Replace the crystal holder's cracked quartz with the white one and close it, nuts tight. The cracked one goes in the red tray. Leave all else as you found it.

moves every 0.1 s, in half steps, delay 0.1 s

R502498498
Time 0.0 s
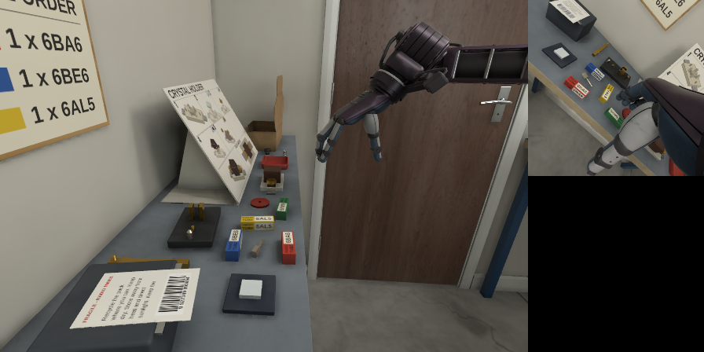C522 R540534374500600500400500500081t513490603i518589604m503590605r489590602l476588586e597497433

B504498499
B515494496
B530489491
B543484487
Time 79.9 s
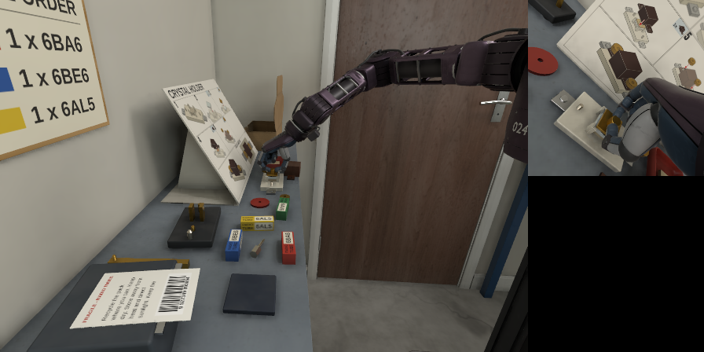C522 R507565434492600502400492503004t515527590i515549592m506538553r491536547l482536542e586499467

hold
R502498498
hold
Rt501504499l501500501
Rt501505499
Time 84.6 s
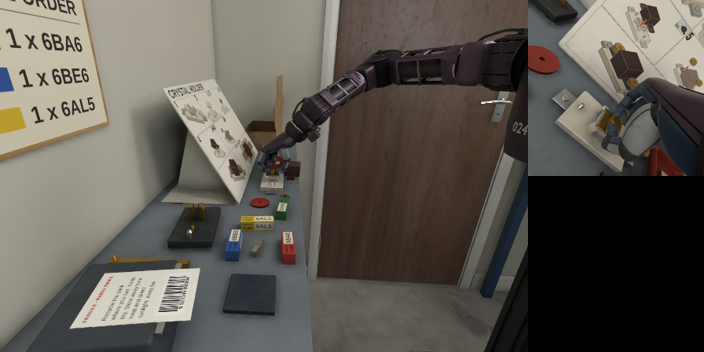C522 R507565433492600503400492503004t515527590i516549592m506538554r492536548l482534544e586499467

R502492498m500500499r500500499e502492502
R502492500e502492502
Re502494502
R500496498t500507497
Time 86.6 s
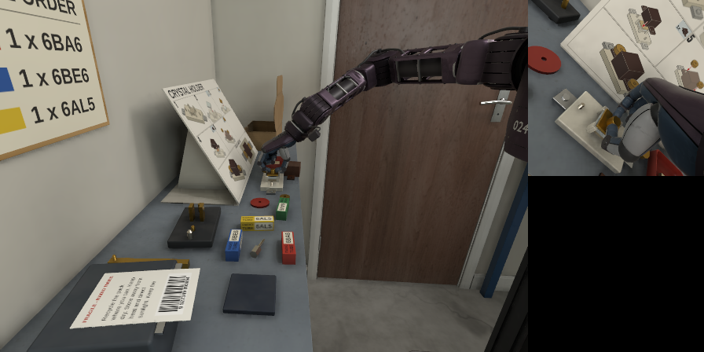C522 R507565433492600503400492500004t515526590i515549592m506538555r492535549l482534545e586498467

hold
R502496498t500504499i501495498m500500499r500501499l500500499
R502494498
R502492498t500505498
R502492498i501495497m500500499r500500499l500501499
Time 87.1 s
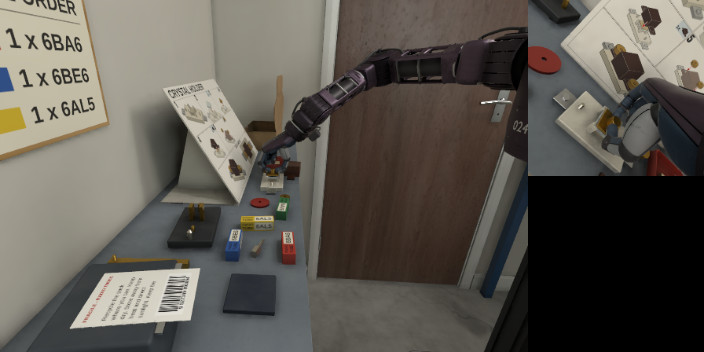C522 R507565433493600502400493500004t515526590i515548592m506538555r492536548l482534544e586498467

Rm500500499
Rt501506498
Rm500500499
hold
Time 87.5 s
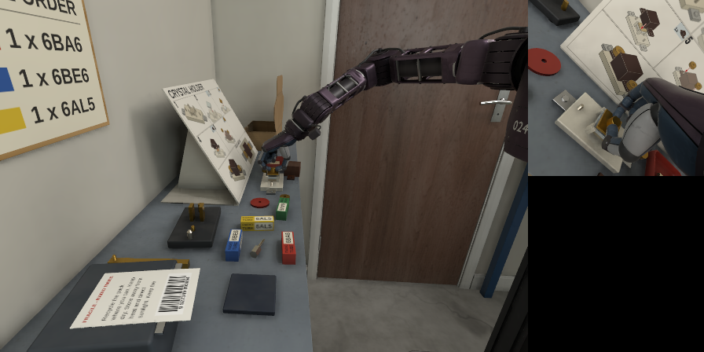C522 R507564433492600502400492500004t515526590i515548592m506538554r492536548l482535543e586498467

Ri501494497r500501499
hold
R500498500500504502500
R500500500500506502500
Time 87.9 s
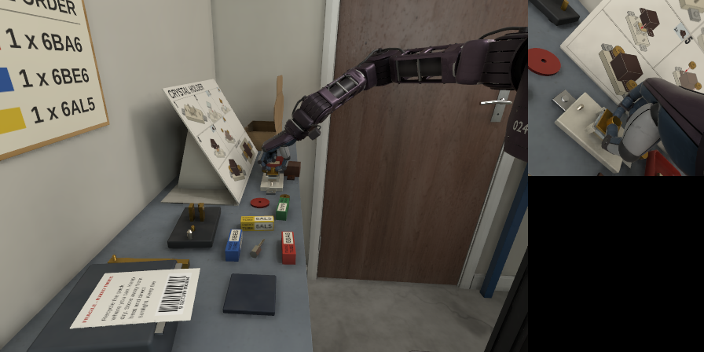C522 R507564433492600503400492500004t515527590i515548592m506538553r492536547l482535543e586498467

R500500498500506500500
R502502498
R502502498
R502504498
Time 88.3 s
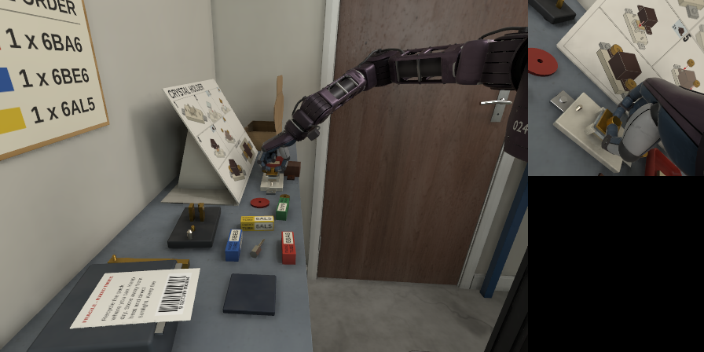C522 R507565434492600503400492503004t515527590i515548592m506538553r492537547l482535543e586499467

R502504498
R502504498
hold
Rt501504499i501495498
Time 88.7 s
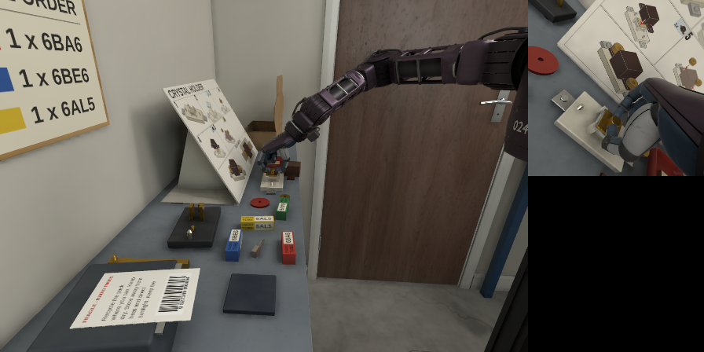C522 R507565434492600503400492503004t515527590i515548592m506538553r492537547l482535543e586499467

Rt501503499i501497498m500500501r500499501
Ri501496498r500499502l500499501
Rt500505498i501495497
R502496498r499500500
R502494498
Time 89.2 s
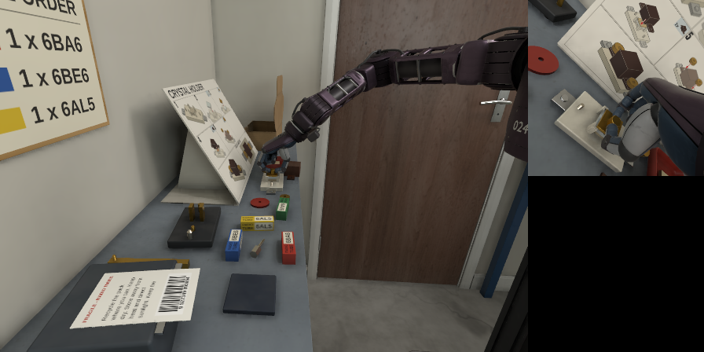C522 R507565433492600503400492503004t515527590i516549592m506538554r492536549l481534544e586499467

R500492498
R500492498
Rm500500499l501501499
R502496498
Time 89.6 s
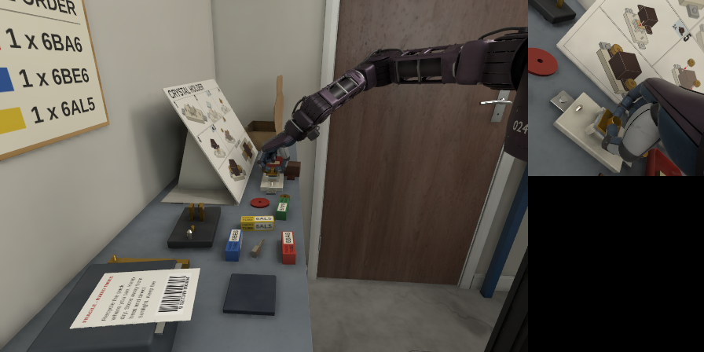C522 R507564433492600503400492503004t515527590i516549592m506538554r491536548l482534544e586498467

Rr500501499
Ri501494497
Rt501506498
hold
R502500498
R502502498500502500500
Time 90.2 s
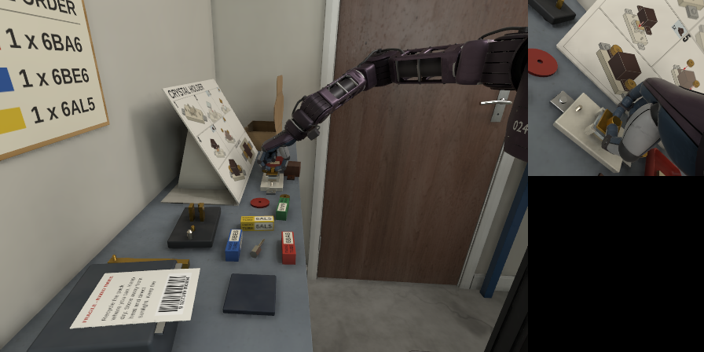C522 R507564433492600503400492503004t515527590i516549592m506538553r491536547l482535543e586498467

R502504498
R502504498
R502504498
hold
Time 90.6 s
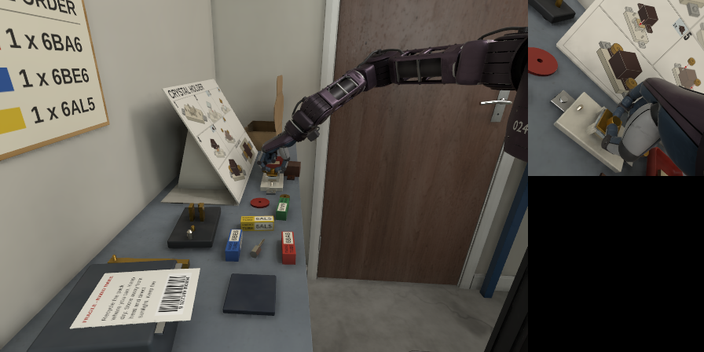C522 R507565433492600503400492504004t515527590i516549592m506538553r491536547l482535543e586499467

hold
R502500498
hold
hold
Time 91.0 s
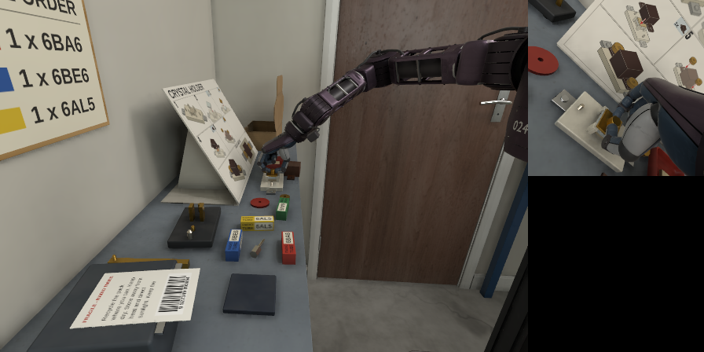C522 R507566433492600503400492504004t515527590i516549592m506538553r491536547l482535543e586499467

Rt501505498i501495498
R502498498500498500500t500502499i500498499
Rt500499500i500501500
Rt500497500i500503500
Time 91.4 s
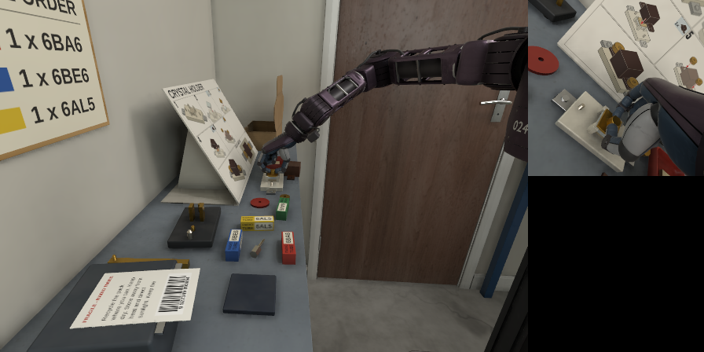C522 R507566433492600503400492503004t515526590i515549592m506538553r491536547l482535543e586499467

Rt500495500i500505499
Rt499493500i499509499m500499504r500498503l500498502
R500500500t499497500i499507500m500500505r500499503l501498503
Ri499504500m500500505r500499504l500499505
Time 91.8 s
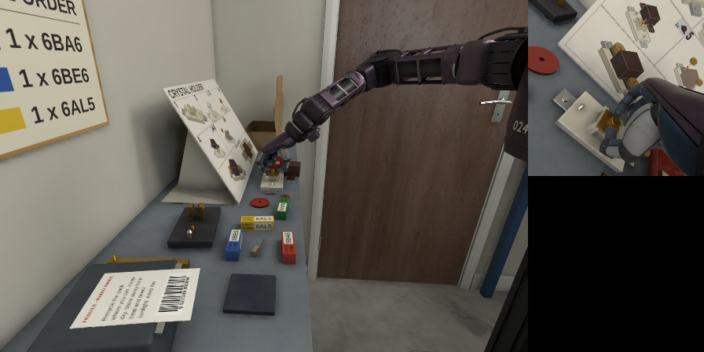C522 R507566433492600502400492503014t515520590i515556591m506537555r491535549l482534544e586499467

Rm499500505l500499503
R502488498m499499504
R501468496499500496500r500500502l500500501
R505454503496502493500t499495500i499505500m500500502l501500501
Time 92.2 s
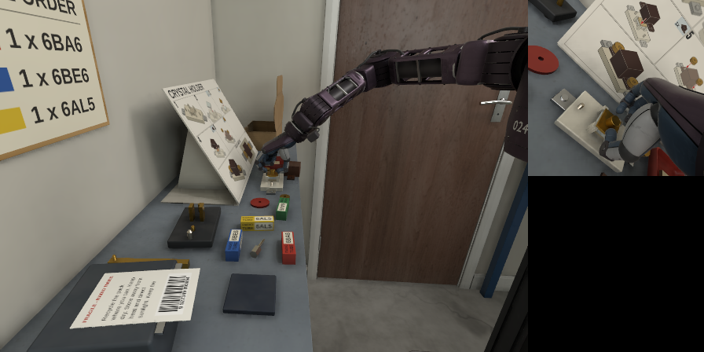C522 R507565434492600502400492503014t514521590i514558591m505536561r491535552l482533548e586498467

R513454514496504491500
R532466534498508490500r500500502l500500501
R556482560498514492500t500498500l500500501
R569494575499518496500l500500501
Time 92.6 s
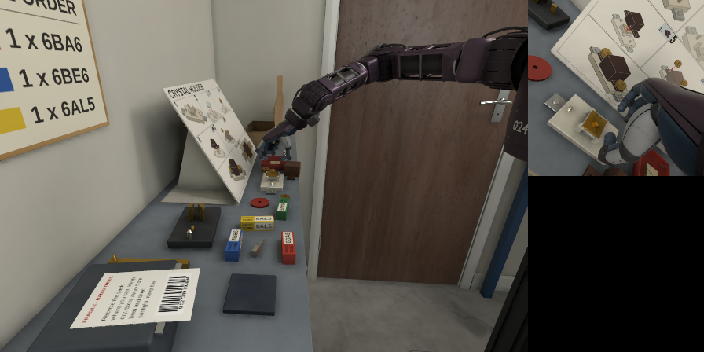C522 R510557438498600501400498507021t513516590i514563591m505537562r491535554l482533549e592495471

R569500575500520498500r500499501
R551504555500514498500
R529514529500508498500
R510516510
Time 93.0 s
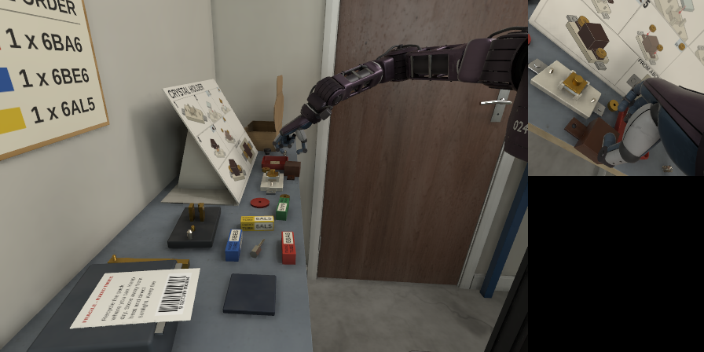C522 R522557451500600500402500518022t513515590i514563591m505537562r491534555l482533550e604496475

R502512502
hold
R502500498
hold
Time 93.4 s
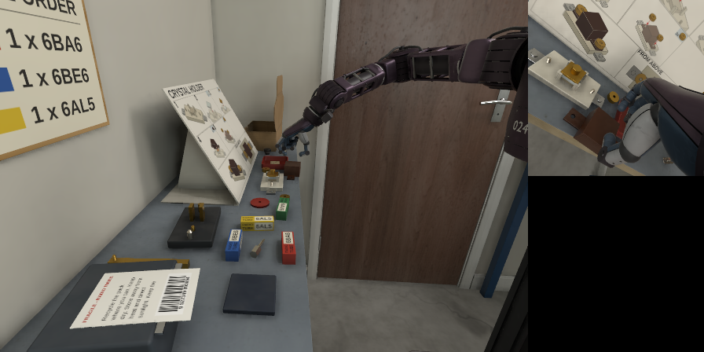C522 R523560451500600500402500518022t513515590i514563591m505537562r491534555l482533550e605496475

hold
Rt500499503i499503504
Rt501492510i499511511
Rt501482513i499520512
Rt499477509i500521507
Rt500483504
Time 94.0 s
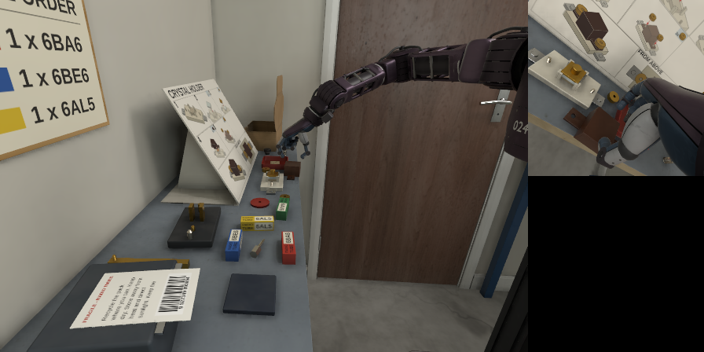C522 R523560451500600500402500518042t514504602i512579603m505537562r491534555l482533550e605496475

Rt499491500i501506500
Rt499496499
hold
hold
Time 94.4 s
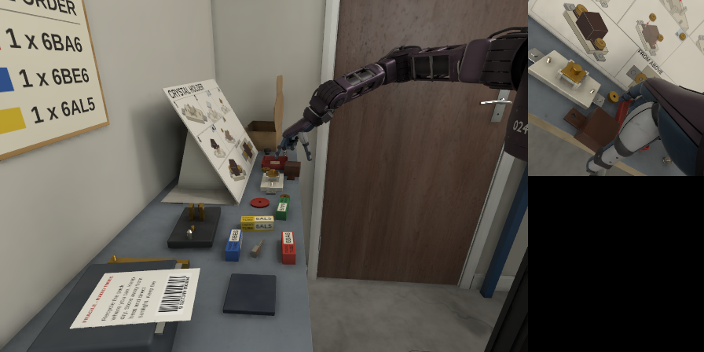C522 R523560451500600500402500518060t513490603i513589604m505537562r491534555l482533550e605496475

hold
R500506498t500510502i500490502
R500514498i499489502
R502520500t500509501i499492501
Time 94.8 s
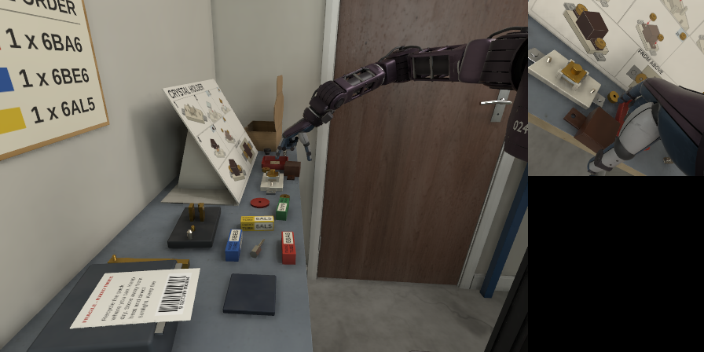C522 R523561451500600500402500518050t513496604i513581606m505537562r491534555l482533550e604497475

R502522500t500505500i500496500e494500499
R502522498t500504500i500497500
R500522498t500505500i500497500
R500516498500502500500t500505500i500496500
